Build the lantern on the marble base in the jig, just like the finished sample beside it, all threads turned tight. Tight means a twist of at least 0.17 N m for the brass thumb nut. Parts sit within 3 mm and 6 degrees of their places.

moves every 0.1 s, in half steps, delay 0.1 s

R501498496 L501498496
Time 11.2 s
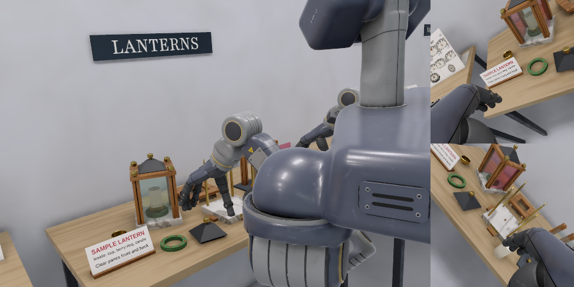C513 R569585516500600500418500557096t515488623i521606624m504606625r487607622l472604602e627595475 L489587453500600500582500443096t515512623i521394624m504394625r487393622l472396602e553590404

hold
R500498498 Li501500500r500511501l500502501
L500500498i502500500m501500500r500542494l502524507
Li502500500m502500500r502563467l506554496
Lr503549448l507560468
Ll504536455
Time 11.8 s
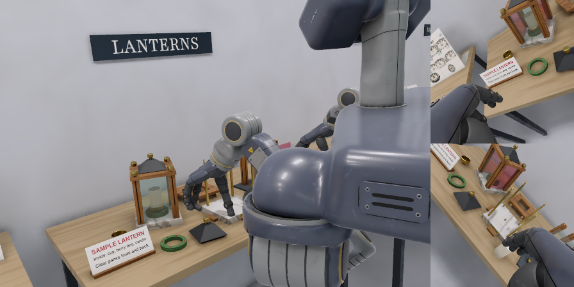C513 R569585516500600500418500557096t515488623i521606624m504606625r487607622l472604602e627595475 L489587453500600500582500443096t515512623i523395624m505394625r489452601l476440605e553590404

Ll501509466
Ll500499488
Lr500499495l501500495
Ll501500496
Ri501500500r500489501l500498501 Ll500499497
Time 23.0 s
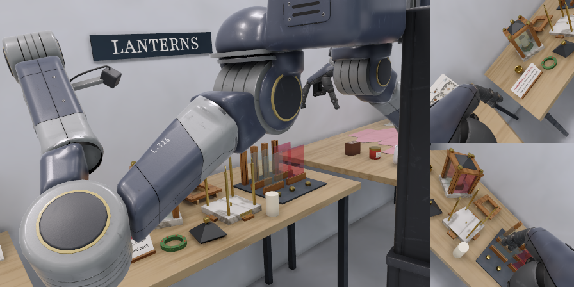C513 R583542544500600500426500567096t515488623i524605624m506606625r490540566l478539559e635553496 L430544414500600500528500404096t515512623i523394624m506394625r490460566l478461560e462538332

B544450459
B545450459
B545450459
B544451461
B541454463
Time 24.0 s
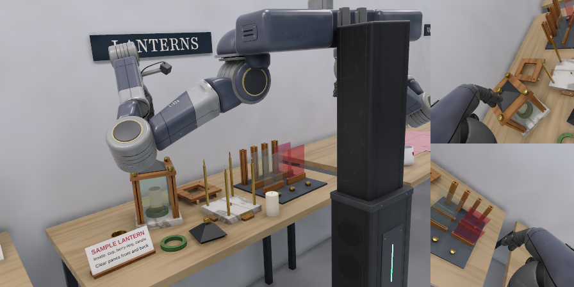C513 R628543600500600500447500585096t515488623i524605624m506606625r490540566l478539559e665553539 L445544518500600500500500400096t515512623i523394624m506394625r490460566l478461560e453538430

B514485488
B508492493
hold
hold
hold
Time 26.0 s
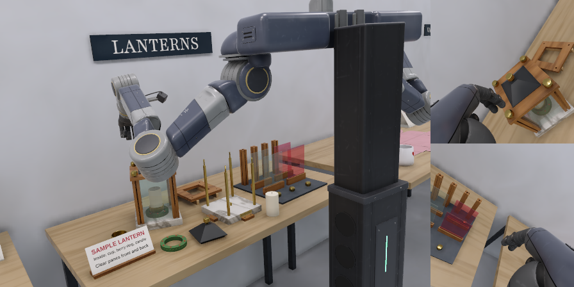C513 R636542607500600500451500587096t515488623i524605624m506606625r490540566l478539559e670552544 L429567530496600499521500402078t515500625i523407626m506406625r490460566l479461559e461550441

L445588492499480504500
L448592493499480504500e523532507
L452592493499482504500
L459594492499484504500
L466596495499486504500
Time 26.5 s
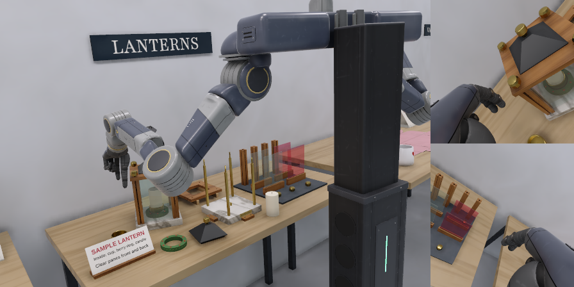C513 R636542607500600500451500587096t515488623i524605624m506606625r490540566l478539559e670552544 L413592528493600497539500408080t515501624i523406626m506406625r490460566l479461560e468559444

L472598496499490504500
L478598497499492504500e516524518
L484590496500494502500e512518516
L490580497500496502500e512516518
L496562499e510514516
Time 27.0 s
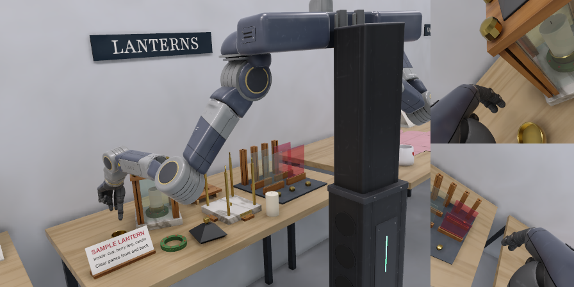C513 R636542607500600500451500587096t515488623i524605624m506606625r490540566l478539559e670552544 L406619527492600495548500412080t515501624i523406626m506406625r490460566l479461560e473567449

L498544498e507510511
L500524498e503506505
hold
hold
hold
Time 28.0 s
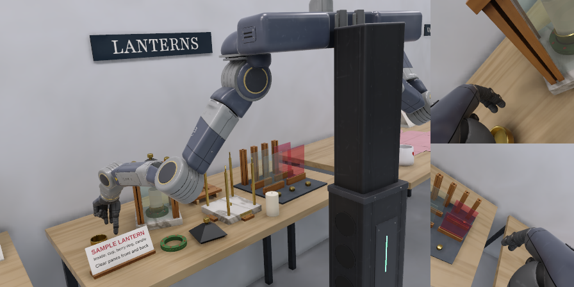C513 R636542607500600500451500587096t515488623i524605624m506606625r490540566l478539559e670552544 L400628526491599495549500413080t515501624i523406626m506406625r490460566l479461560e471567452

L475500492
L485508494
L493514495
L498510498
hold
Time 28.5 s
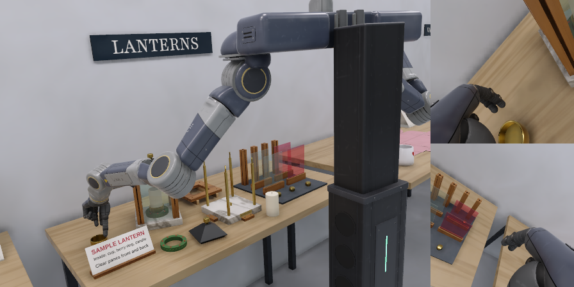C513 R636542607500600500451500587096t515488623i524605624m506606625r490540566l478539559e670552544 L393629524491599495549500413080t515501624i523406626m506406625r490460566l479461560e467565455

hold
hold
L498488498
L497480495
L493480495
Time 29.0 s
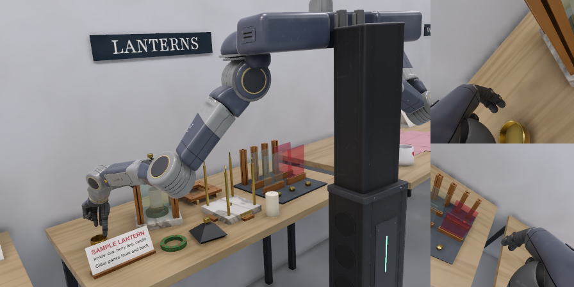C513 R636542607500600500451500587096t515488623i524605624m506606625r490540566l478539559e670552544 L392628524491599495549500413080t515501624i523406626m506406625r490460566l479461560e467565455

L489486494
L487498492
L489510492
L493516495
L496518497
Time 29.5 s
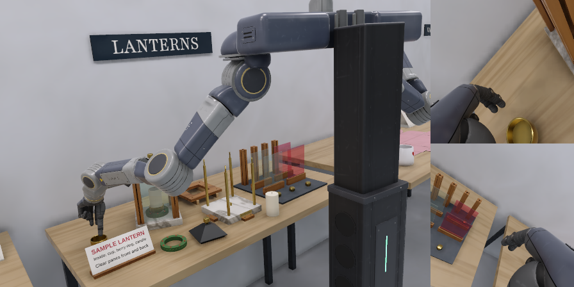C513 R636542607500600500451500587096t515488623i524605624m506606625r490540566l478539559e670552544 L389627522491599495549500413080t515501624i523406626m506406625r490460566l479461560e466563455

L500512498
hold
hold
hold
L500514498e495496503
L500530500
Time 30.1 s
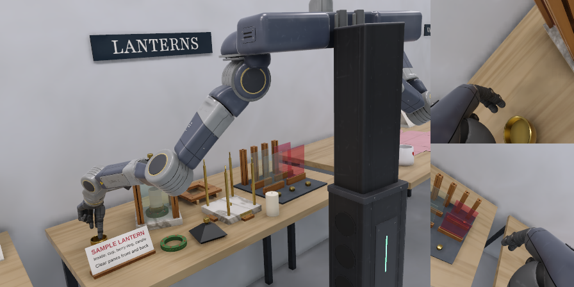C513 R636542607500600500451500587096t515488623i524605624m506606625r490540566l478539559e670552544 L389629522491599495549500413080t515501624i523406626m506406625r490460566l479461560e466564456

L500534500
L500532500
L500524498
L502516498
L502508498
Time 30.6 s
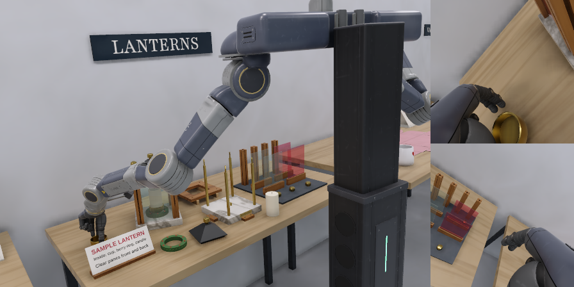C513 R636542607500600500451500587096t515488623i524605624m506606625r490540566l478539559e670552544 L389638523491599495549500413080t515501624i523406626m506406625r490460566l479461560e465565460

hold
hold
Lt500496500i500503500m500504500
Lt500495500i500504500m500505500
Lt500495500m500505500
Lt500495500i500504500m500505500
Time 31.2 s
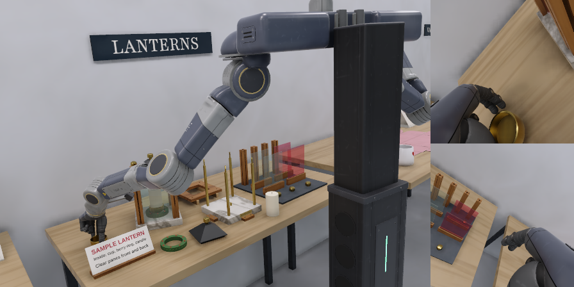C513 R636542607500600500451500587096t515488623i524605624m506606625r490540566l478539559e670552544 L389639522491599495549500413074t515498624i523409626m506409625r490460566l479461560e466565460

Lt500495500i500504500m500505500
Lt500496500m500505500
Lt500496500i500504500m500505500
Lt500496500i500504500m500505500
Lt500496500i500504500m501505500
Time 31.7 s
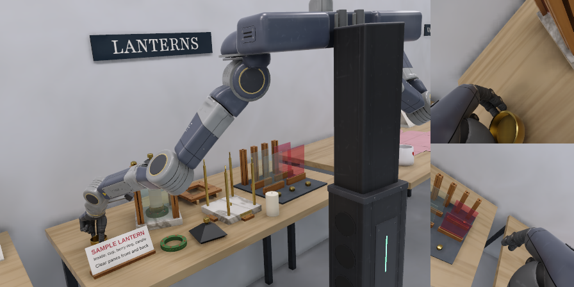C513 R636542607500600500451500587096t515488623i524605624m506606625r490540566l478539559e670552544 L389639522491599495549500413060t515491624i523414626m506417625r490460566l479461560e466565460

Lt500496500i500504500m501505500
Lt500496500i500504500m500505500
Lt500501500i500505500m500499500
Li500505500m500499500
L500500498i500502500
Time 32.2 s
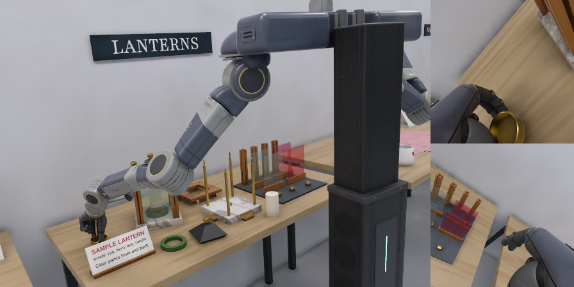C513 R636542607500600500451500587096t515488623i524605624m506606625r490540566l478539559e670552544 L389639522491599495549500413052t515488625i523421626m506422626r490460566l479461560e466565460

Lt500493499m500504499r500500499
Lt501487499i500504499m500507498r500500497l500500497
L500494498t501483498i500506499m500508498
L500476498t501485499i499507499r500500497
L500450500t501485498i499508499m500508498r500500497l501500498
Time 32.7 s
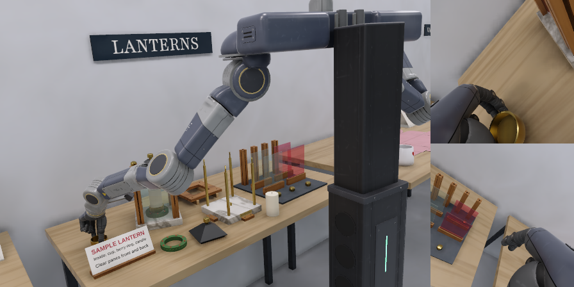C513 R636542607500600500451500587096t515488623i524605624m506606625r490540566l478539559e670552544 L389639522491599495549500413049t515486624i524422625m507423625r490460564l479461557e466565460

L500422498r500500497l501499498
L502404498r500500497l500500498e489476464
L504396499500502500500r500500497l500500498e485470466
L506396501e485470474
L510402503500504498500r500499498l500499498e487472480
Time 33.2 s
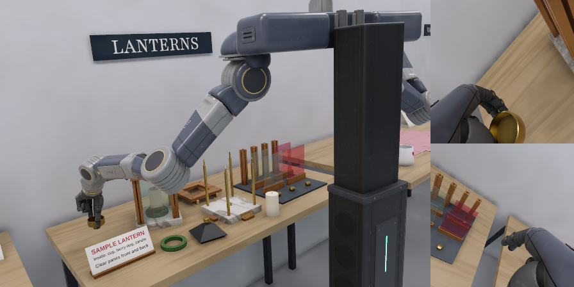C513 R636542607500600500451500587096t515488623i524605624m506606625r490540566l478539559e670552544 L389618522490599495549500413049t516486624i524422625m507423625r490460560l479460554e464560452

L516410504500506498500e486472482
L521416509502508500500e488474484
L527422510502508500500r499499499l500499499e490476486
L535428513500512500500e489478488
L542434518500514500500
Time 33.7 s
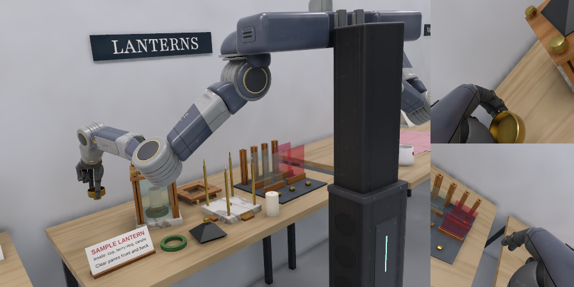C513 R636542607500600500451500587096t515488623i524605624m506606625r490540566l478539559e670552544 L394594524490599496544501410049t516486624i524422625m507423625r490459557l478459552e461553447

L550442521500518498500r500499499l500500499
L558448522500520498500
L561458525500522500500
L565468527500522500500e494490499
L571476530500524498500e496494501
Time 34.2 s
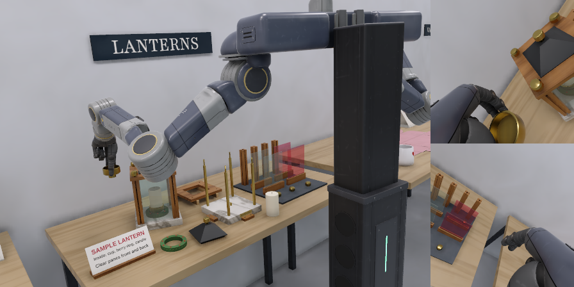C513 R636542607500600500451500587096t515488623i524605624m506606625r490540566l478539559e670552544 L408579531490599497527500404049t516486624i524422625m507423625r490458556l478458551e459550445

L575484530500526498500e497500506
L580492533500528500500e497502510
L586498536500530500500e496504514
L592502539500534498500
L597508542500536498500
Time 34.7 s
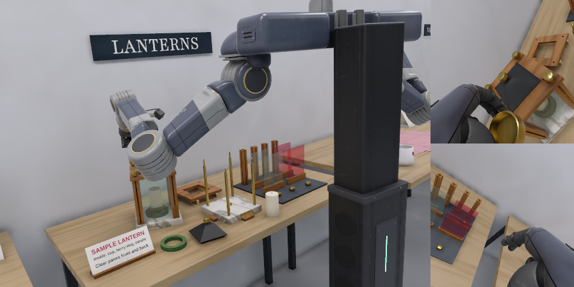C513 R636542607500600500451500587096t515488623i524605624m506606625r490540566l478539559e670552544 L429576540490599500502500400049t516486624i524422625m507423625r490458556l478458551e459550447

L599510542500536500500
L599510542500534500500e492506531
L599512542500534498500e489502537
L599512542500536498500e488506543
L595516541500534500500e491508549
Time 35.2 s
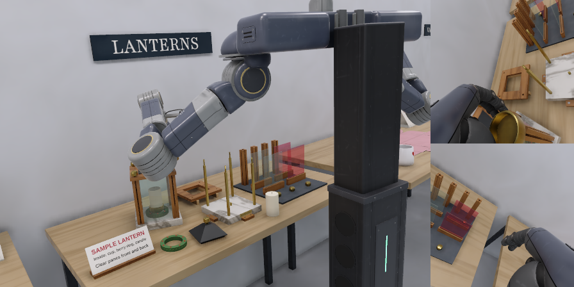C513 R636542607500600500451500587096t515488623i524605624m506606625r490540566l478539559e670552544 L456579553491600503469499405049t516486624i524422625m507423625r490458556l478458551e457552455

L592520539500532500500e493508550
L588526536500532500500e497510550
L584532534500530498500e501512551
L576540533500526498500e504514547
L569546530502524500500
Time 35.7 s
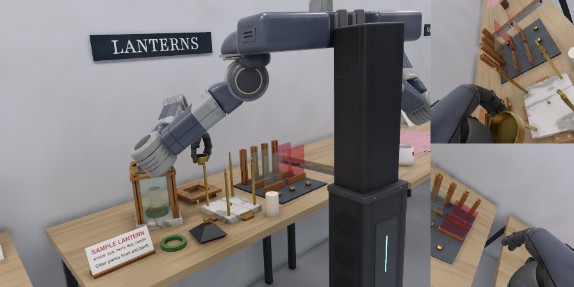C513 R636542607500600500451500587096t515488623i524605624m506606625r490540566l478539559e670552544 L481586564492600505441499420049t516486624i524422625m507423625r490458556l478458551e455555469

L559550524502522500500
L554554520500520500500
L546562516500516500500
L538566515502514498500
L531570512502510498500e520520517
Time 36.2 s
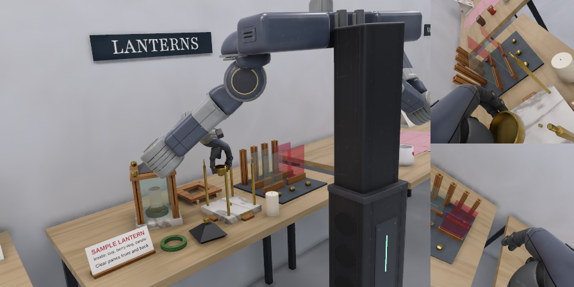C513 R636542607500600500451500587096t515488623i524605624m506606625r490540566l478539559e670552544 L497601571493600506426499433049t516486624i524422625m507423625r490458556l478458551e459560480

L523574509500508500500
L514574504
L508570501502504500500
L504556499502502500500
L502542498
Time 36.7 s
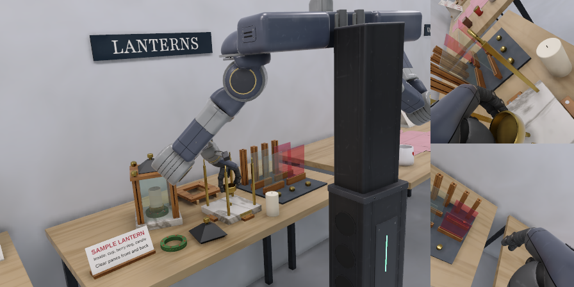C513 R636543607500600500451500587096t515488623i524605624m506606625r490540566l478539559e670552544 L503622574494600507421499439049t516486624i524422625m507423625r490458556l478458551e465566482

L500522498
L500506498
hold
hold
hold
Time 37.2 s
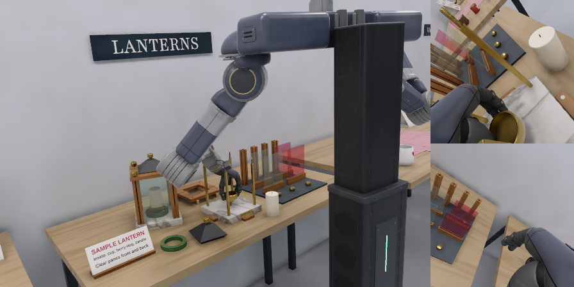C513 R636542607500600500451500587096t515488623i524605624m506606625r490540566l478539559e670552544 L503628574494600507421499439049t516486624i524422625m507423625r490458556l478458551e468569482

hold
L498496498
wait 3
L500500498
L500504498
L500506498
L500506498
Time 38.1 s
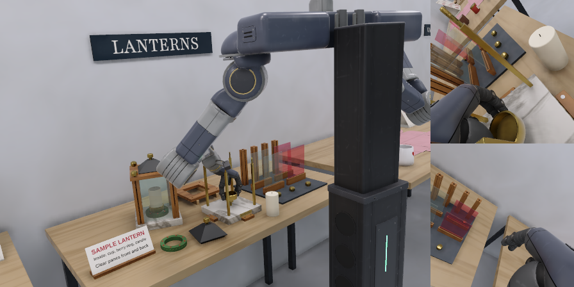C513 R636542607500600500451500587096t515488623i524605624m506606625r490540566l478539559e670552544 L503628575494600507421499439049t516486624i524422625m507423625r490458556l478458551e468569483

L500506498
L500508498
L499508496
L499506496
L498506498
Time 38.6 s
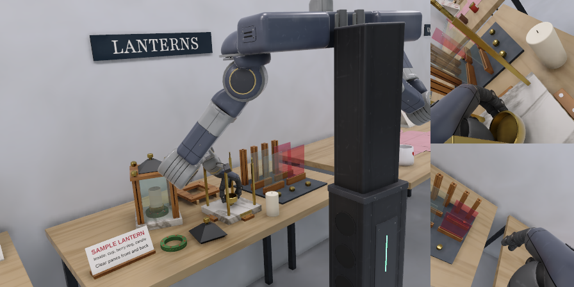C513 R636543607500600500451500587096t515488623i524605624m506606625r490540566l478539559e670552544 L503631575494600507421499439049t516486624i524422625m507423625r490458556l478458551e469569483

L498508498
L498506498e495496503
hold
hold
Lt500489498i499506499m500506499r500499500
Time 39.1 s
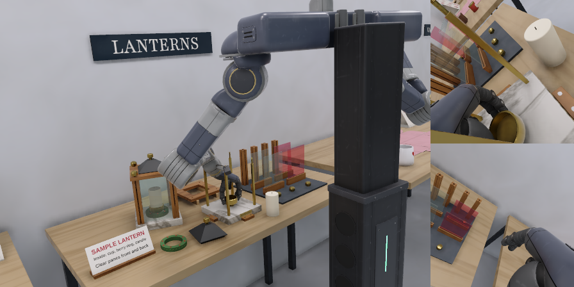C513 R636543607500600500451500587096t515488623i524605624m506606625r490540566l478539559e670552544 L503633575494600507421500439048t516486624i524422625m507423625r490458556l478458551e468569483

Lt500496500i500502500m500502500
Lt500501500i500499500m500499500r500501500
Lt500502500i500498500m500498500r500501500
Lt500503500i500497500m500497500
Lt500504500i500496500m500496500
L500500498t500511500i500489500m500488500r500500503l501501504
Lt500517500i500482500m500481500r500501504l500501503
Lt500520499i500482500m500478500r500501507l501502506
